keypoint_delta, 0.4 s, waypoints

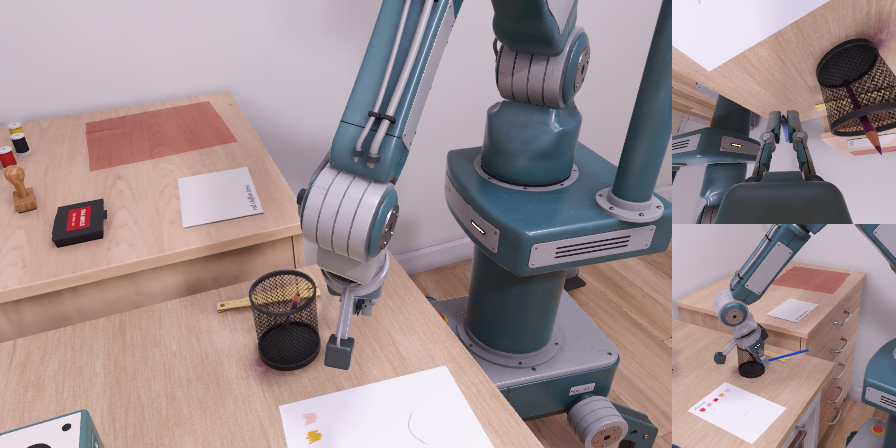R 9 416 474, 4 90 43, -99 -3 15, 6. Camera 506, -2 53 84, 100 4 0

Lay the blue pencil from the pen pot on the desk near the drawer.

R501566504501498503510499501
